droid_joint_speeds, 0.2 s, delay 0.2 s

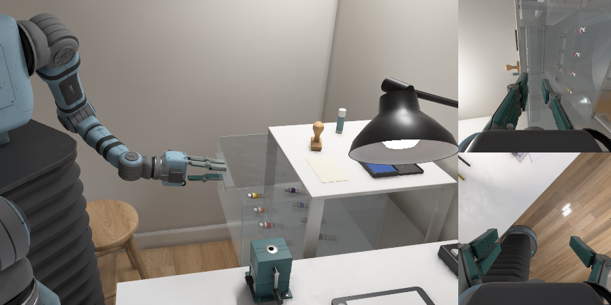R joints 70 0 45 0 -115 0, 554 -211 318, 0 0 -100, 0 -100 0, 120. L joints -32 23 110 -68 -52 9, 308 465 186, 69 70 -17, -12 -12 -99, 25. Torso joints 345. Camera 861 -308 773, -49 73 -49, 83 56 2

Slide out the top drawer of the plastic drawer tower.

[0.00, 0.00, -0.01, 0.00, 0.01, 0.00, 0.00, -0.37, -0.54, 0.20, -0.64, 0.20, 0.17, 1.00, 0.000]
